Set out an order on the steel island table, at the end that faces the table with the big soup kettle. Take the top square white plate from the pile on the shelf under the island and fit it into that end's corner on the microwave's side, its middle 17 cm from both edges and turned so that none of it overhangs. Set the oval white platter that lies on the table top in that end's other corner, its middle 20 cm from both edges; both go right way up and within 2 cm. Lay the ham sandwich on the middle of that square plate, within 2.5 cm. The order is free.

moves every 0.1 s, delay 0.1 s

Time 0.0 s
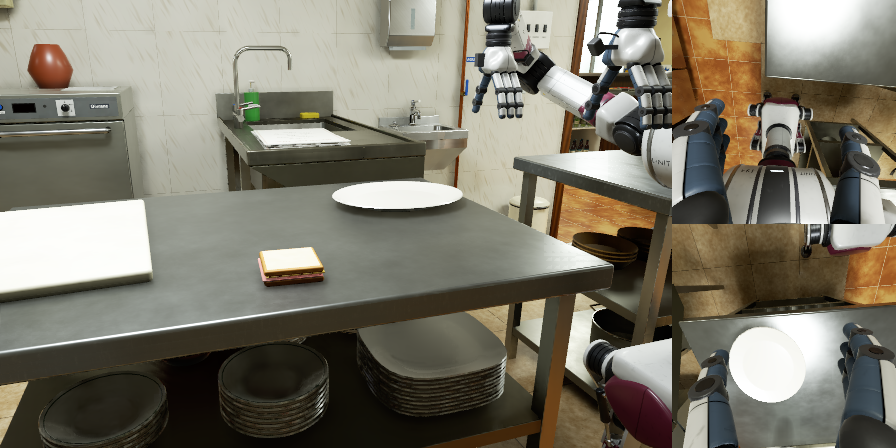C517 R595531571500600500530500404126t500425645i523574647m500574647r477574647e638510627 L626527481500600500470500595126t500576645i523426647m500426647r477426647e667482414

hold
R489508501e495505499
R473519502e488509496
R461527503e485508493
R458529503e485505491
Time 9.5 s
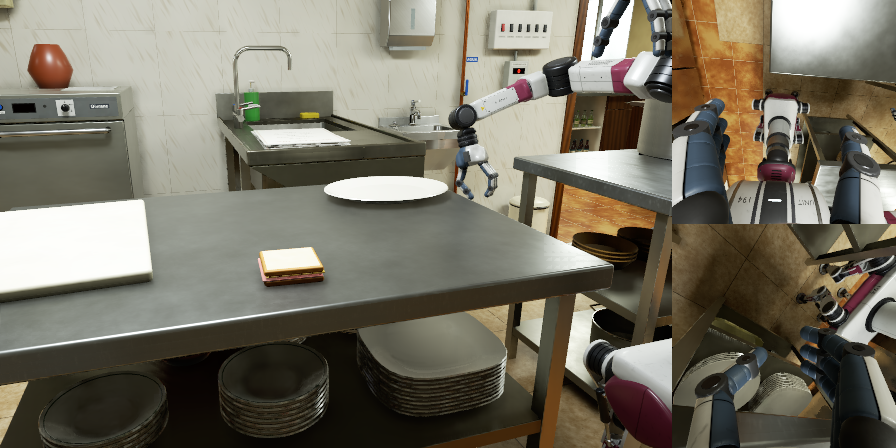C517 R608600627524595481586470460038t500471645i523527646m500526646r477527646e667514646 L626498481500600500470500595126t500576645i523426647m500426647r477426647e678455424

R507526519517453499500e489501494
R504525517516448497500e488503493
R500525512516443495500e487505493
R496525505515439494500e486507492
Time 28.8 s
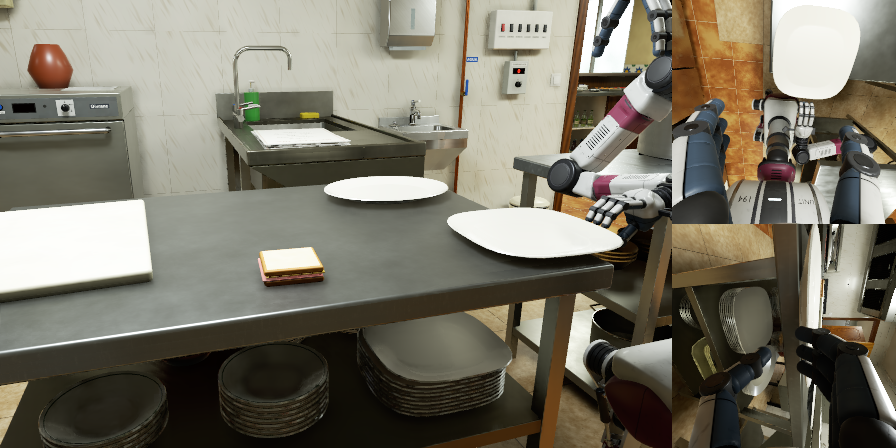C517 R643591514410534472468406490028t500476644i523521647m500522647r477522647e664582602 L626498481500600500470500595126t500576645i523426647m500426647r477426647e678455424

R485499495501500495500
R482498494501500495500
R480498494501500494500e489495497
R476499493502500494500m500503501e488494496
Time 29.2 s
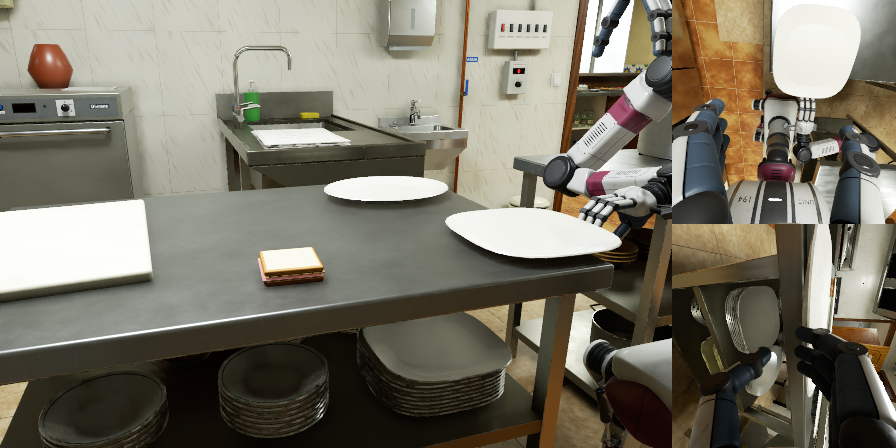C517 R637591512413542473460409488026t500476644i523521647m500520646r477522647e660580600 L626498481500600500470500595126t500576645i523426647m500426647r477426647e678455424

R474499493502500493500e485493495
R473498492502500493500m500504501e484492494
R474498492502500493500e485492494
R476498493502500493500m500504501r500501500e486492494
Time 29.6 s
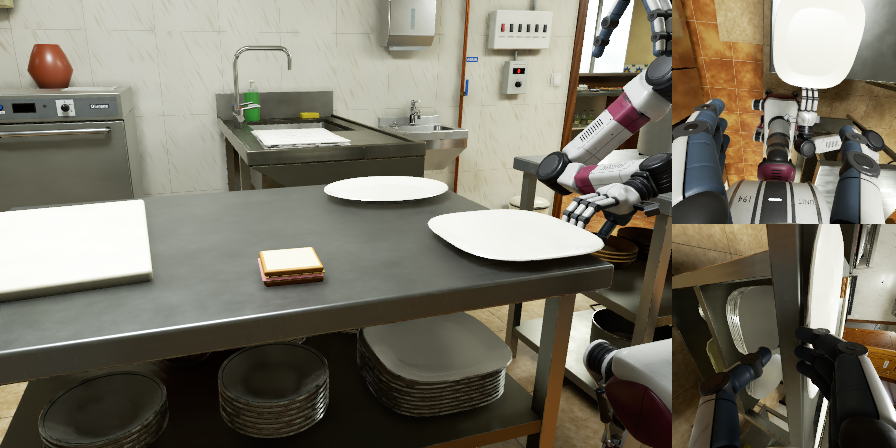C517 R627591508418551475452414485026t500476644i523521647m500520646r477521646e654577598 L626498481500600500470500595126t500576645i523426647m500426647r477426647e678455424

R478498494502500494500m500504501
R481498494501500495500e484489495
R483499495501500496500m500504501
R487499496501499497500
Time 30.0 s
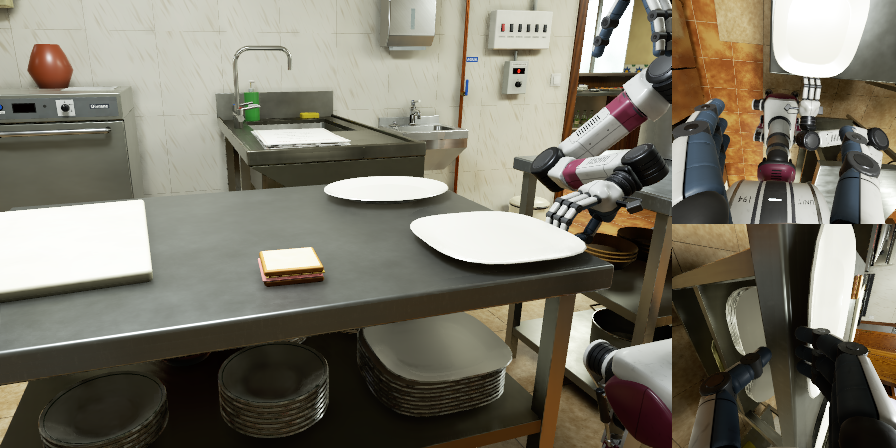C517 R618590505422559476444419483027t500476644i523521647m500521646r477521646e648574595 L626498481500600500470500595126t500576645i523426647m500426647r477426647e678455424

R491499497501499498500m500505501
R494499499500500499500
hold
Rm500505502
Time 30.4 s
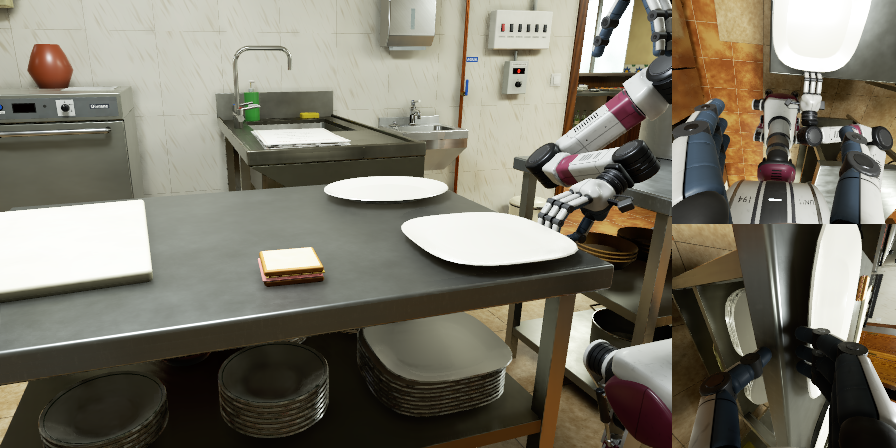C517 R614590504425561476441421482028t500476644i523521647m500521646r477521646e645571595 L626498481500600500470500595126t500576645i523426647m500426647r477426647e678455424

hold
R501498500500501501500
R503487500499503506500
R505475500497506513500e500506488
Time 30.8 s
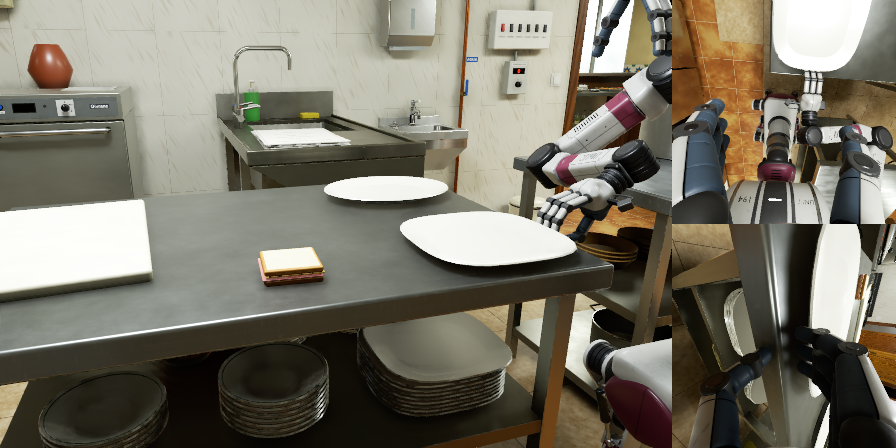C517 R614589504423560477442420483029t500476644i523521647m500523647r477522646e645571594 L625498481500600500470500595126t500576645i523426647m500426647r477426647e678455424

R506469501497507516500m500502500e501508484
R506470501497507516500m500498499
R501470499495508515500m500497498
R494472497493509513500m500497499e502507483
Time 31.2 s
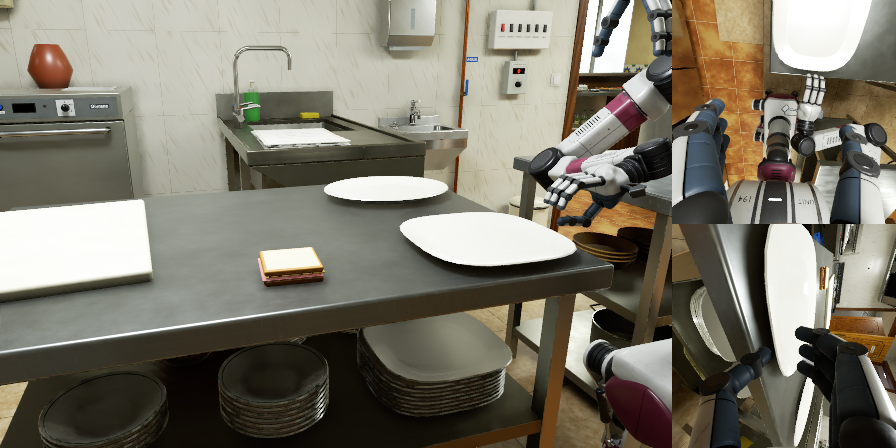C517 R615576505410540483460409492031t500476644i523521647m500524647r477522646e644574589 L626498481500600500470500595126t500576645i523426647m500426647r477426647e678455424

R479479493489508508500e507510489
R465488490486506502500e503505494
R456494489484504499500e496498497
R454497487483503497500
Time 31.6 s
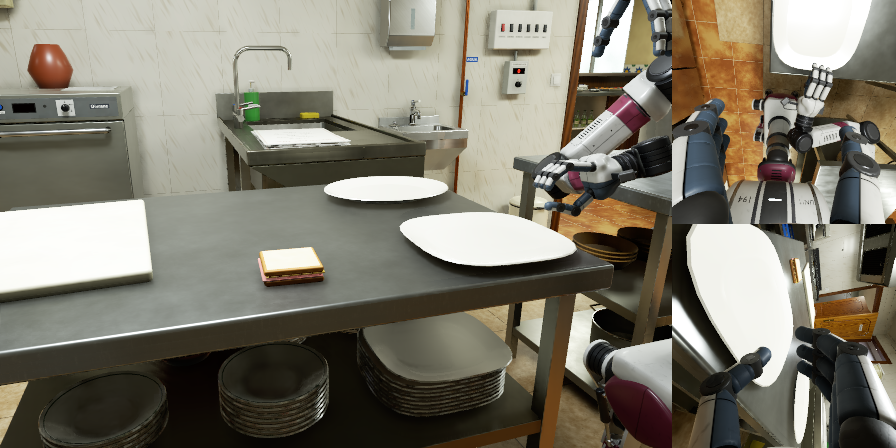C517 R605568502406530487468406512029t500476644i523521647m500522647r477522646e645576583 L626498481500600500470500595126t500576645i523426647m500426647r477426647e678455424

R454498487482503496500
R454498487482503495500
R453498487483503495500
R453498487483503496500
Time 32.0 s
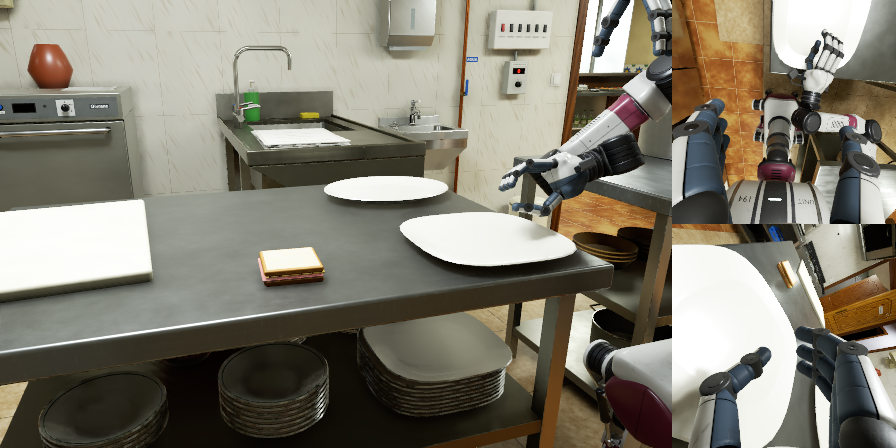C517 R587567496407532485465413534028t500476644i523521647m500522647r477522646e642573581 L626498481500600500470500595126t500576645i523426647m500426647r477426647e678455424

R454498487482503496500e495497487
R454498487482503495500
R454499487482503495500e485485489
R453498487482503496500t500495500i500505500m500505500r500505500e481479490
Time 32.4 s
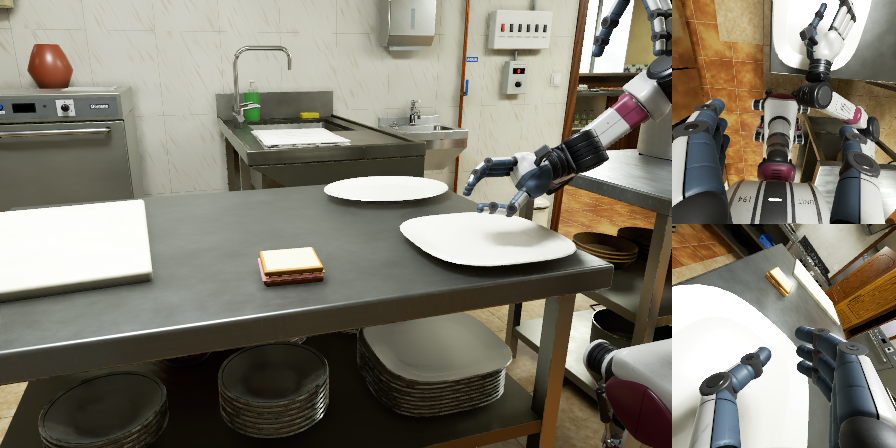C517 R565566490408534481461429559028t500476644i523521647m500522647r477522646e638571575 L626498481500600500470500595126t500576645i523426647m500426647r477426647e678455424

R453498487482503496500t500487500i500514500m500513500r500513500e482479489
R454498487482503495500t500479500i500521500m500521500r500521500e484480486
R454498487483503495500t500474500i500526500m500525500r500525500e484479484
R454498487482503495500t500473500i500527500m500527500r500527500e485479481
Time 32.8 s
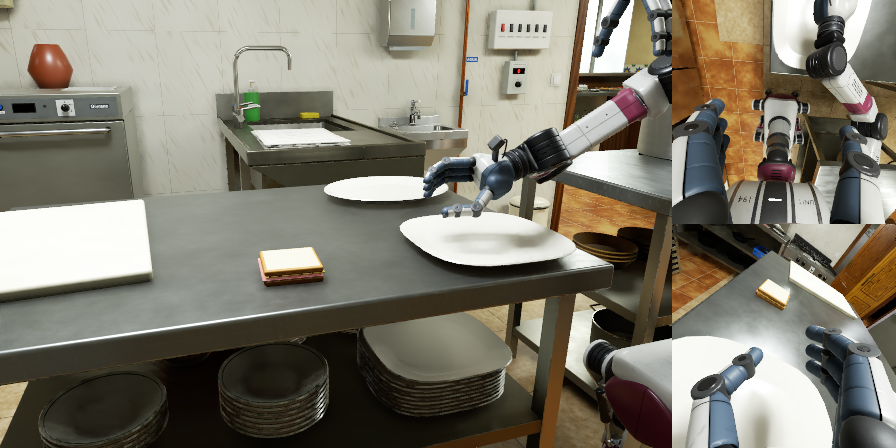C517 R545565484409535477461449577057t500463645i523537647m500537647r477537647e631563569 L626498481500600500470500595126t500576645i523426647m500426647r477426647e678455424

R454498487482503496500t500470500i500528499m500528499r500523500e486477479
R454497487482503496500t500473500i500524499m500524499r500521500e488475475
R454497487482503495500
R457498488484503496500t500491499r500510499e491473467
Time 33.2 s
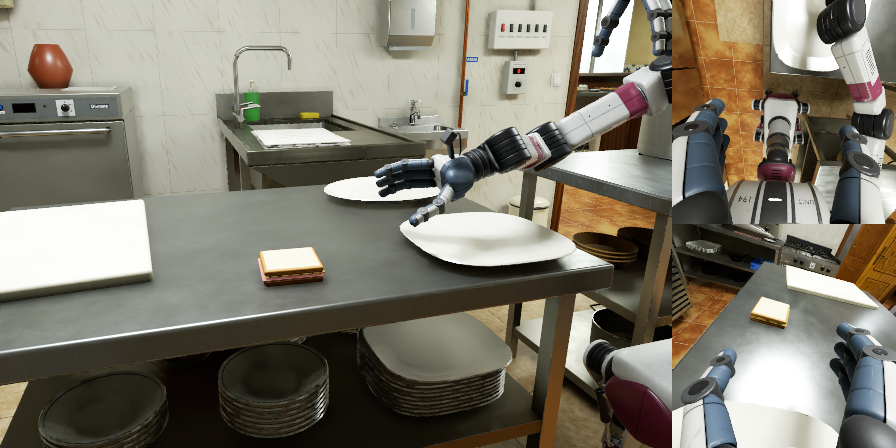C517 R525564478410534473463473589123t500430646i523570647m500570647r477567647e625553559 L626498481500600500470500595126t500576645i523426647m500426647r477426647e678455424

R473499493490502497500m500502500e494480479
R490499498e497491493
hold
R500500501499500500500r500501500
